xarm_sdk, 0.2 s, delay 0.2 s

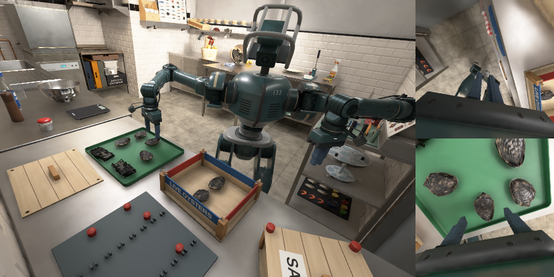R 213 -493 76, 1 0 -100, -60 -80 -1, 83. L 379 202 166, 1 0 -100, 44 -90 1, 14. Base. Camera 974 -116 543, -85 -11 -51, -17 98 8
right.set_servo_cartesian([212.7, -492.5, 75.8, -179.7, -0.7, -37.1])
right.set_gripper_position(639)
left.set_servo_cartesian([379.4, 202.4, 166.1, 179.7, -0.3, 25.8])
left.set_gripper_position(106)
base.move(0.0, 0.0, 0.0)

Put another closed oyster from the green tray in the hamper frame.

right.set_servo_cartesian([212.9, -492.1, 66.8, -179.7, -0.7, -37.1])
right.set_gripper_position(577)
left.set_servo_cartesian([379.3, 202.4, 166.1, 179.7, -0.3, 25.8])
